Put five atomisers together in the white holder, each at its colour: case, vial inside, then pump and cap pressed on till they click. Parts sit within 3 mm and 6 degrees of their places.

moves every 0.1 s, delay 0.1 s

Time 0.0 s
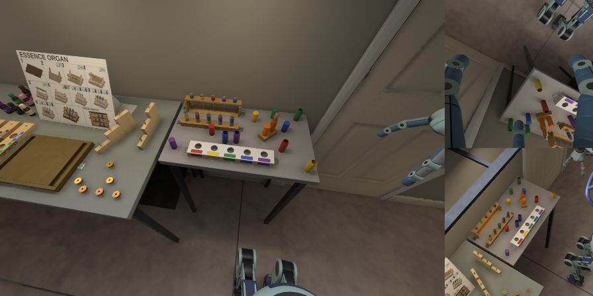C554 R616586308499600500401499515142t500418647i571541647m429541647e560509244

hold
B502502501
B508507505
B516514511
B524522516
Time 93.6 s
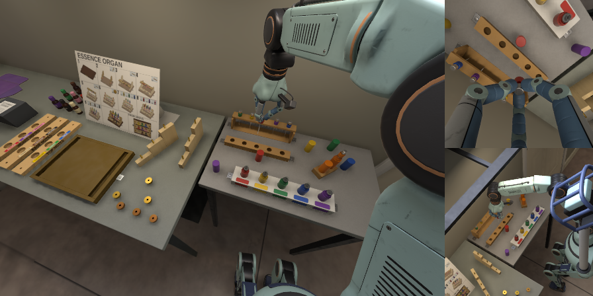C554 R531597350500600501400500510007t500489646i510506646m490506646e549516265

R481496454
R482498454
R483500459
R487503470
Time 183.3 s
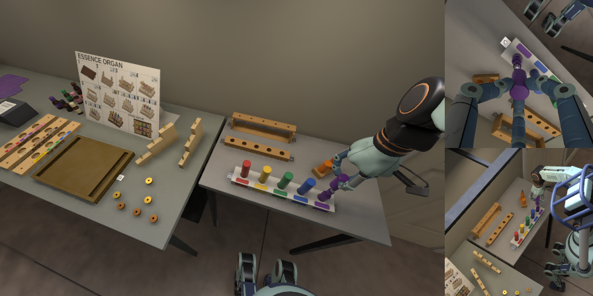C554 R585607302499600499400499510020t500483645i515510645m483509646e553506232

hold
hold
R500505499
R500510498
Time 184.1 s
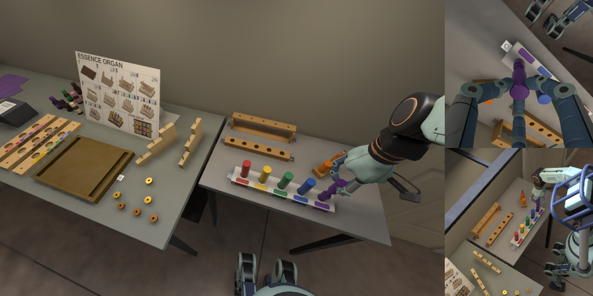C554 R586613302500600499400500510020t500483645i516509646m484510646e554507236

R500515500
R500512500
R500511500
R500512500
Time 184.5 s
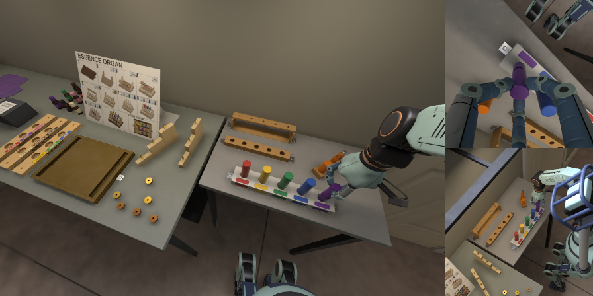C554 R586620302500600499400500510020t500483645i516509646m484510646e556507239

R500512500
R500513499
R500513499i467481475m532481476
hold
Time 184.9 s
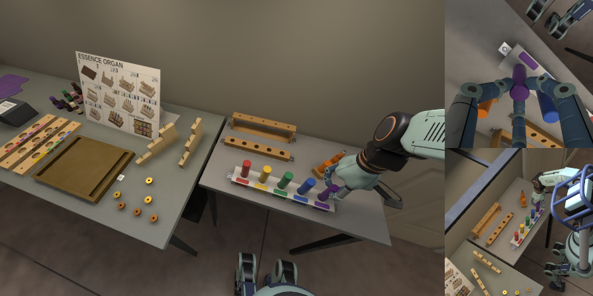C554 R586622302500600500400500510019t500483645i516509645m484510645e556507240

R499507499
R499501499
R500498500
R500496500
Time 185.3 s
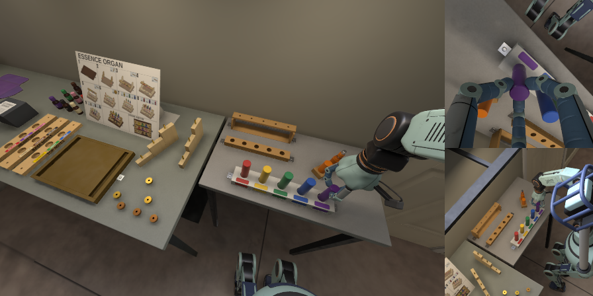C554 R586621302500600499400500510020t500483645i516509645m484510645e556507239

hold
R500498500i467480474m533481475
hold
hold
R500501500
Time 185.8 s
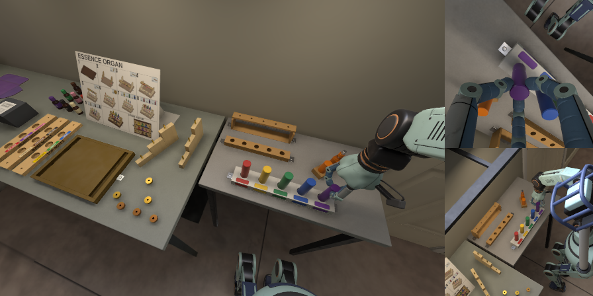C554 R586620302500600499400500510020t500483645i515509645m483509645e556507239

R500502500t500521489i474484483m527485483
R500502500t500507497i490494496m510495496
Rt500499500i501500500m499500500
Rt500497500i502501500m498501500
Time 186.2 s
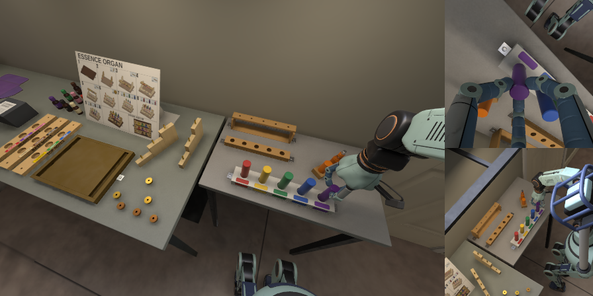C554 R586621302500600499400500510022t500482646i516510646m482510646e556507239

Rt500496499i504502499m496502499
Rt500492500i507504500m494504500
Rt500492500i508504500m493505500
Rt500494501i505503501m496503501
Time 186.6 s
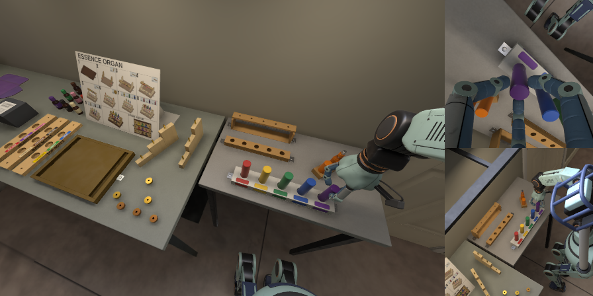C554 R586621302500600499400500510036t500474646i522513646m477513646e556507239

R500498500m499501501
R500491500
R500482500
R500471500
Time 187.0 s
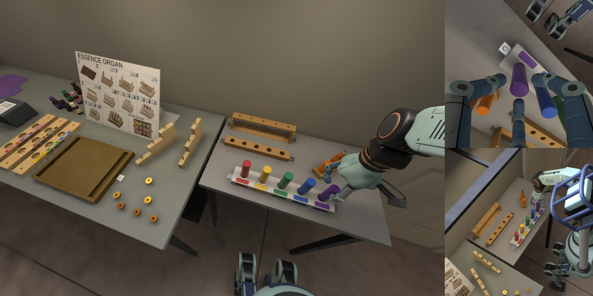C554 R586617302500600499400500510041t500472646i525515647m475514647e555507237

R500462500
R500457501
R500456501
R500464500
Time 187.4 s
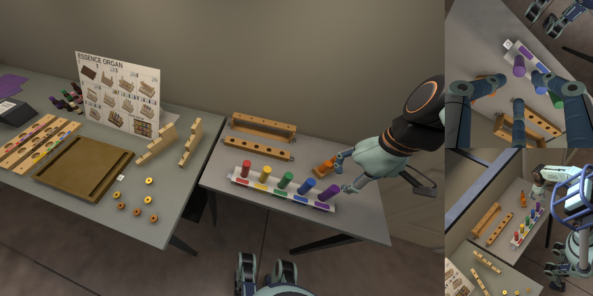C554 R585599302500600499400500510041t500472646i525515647m475514647e551506229

R500475500
R501487501
hold
R500501500
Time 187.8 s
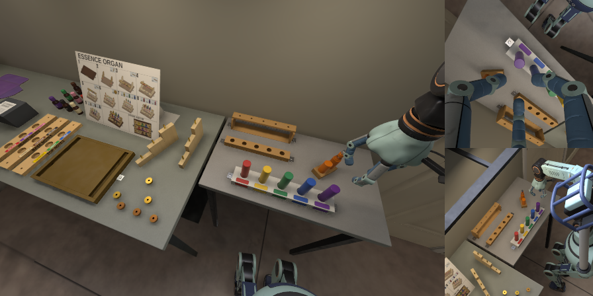C554 R586592302500600499400500510041t500472646i525515647m475514647e550506227

hold
hold
R500500500
hold
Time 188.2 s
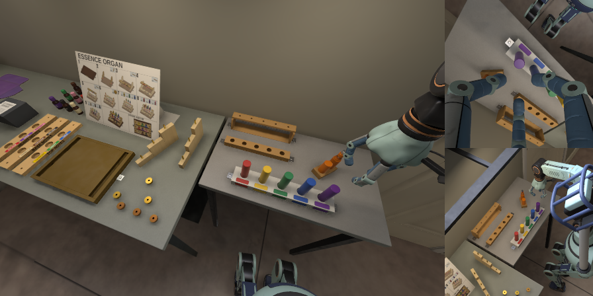C554 R586592302500600499400500510041t500472646i525515647m475514647e550506227

hold
hold
hold
hold
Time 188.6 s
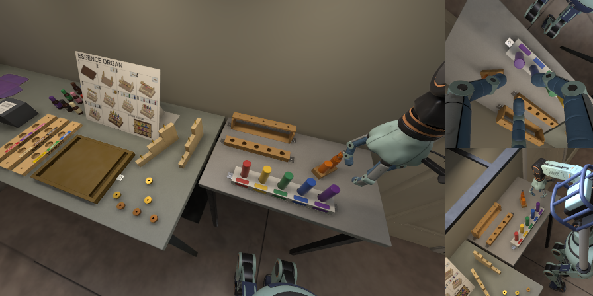C554 R586592302500600499400500510041t500472646i525515647m475514647e550506227

done
